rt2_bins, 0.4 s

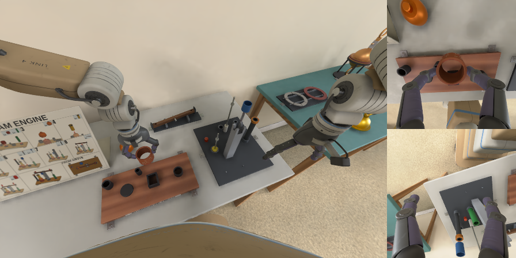R 299 -297 991, 0 0 -100, 0 100 0, 126, tips 0 -74 146, 0 74 147. L 360 189 901, 1 0 -100, 32 -95 0, 54, tips 0 36 146, 0 -35 147. Base. Head 0 52. Camera 96 -1 1386, 62 0 -79, 0 -100 0

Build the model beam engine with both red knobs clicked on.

0 128 128 128 128 128 128 0 128 128 128 128 128 128 71 164 117 127 129 140 177 128 128 128 128 128 128 128 128 128 128 128
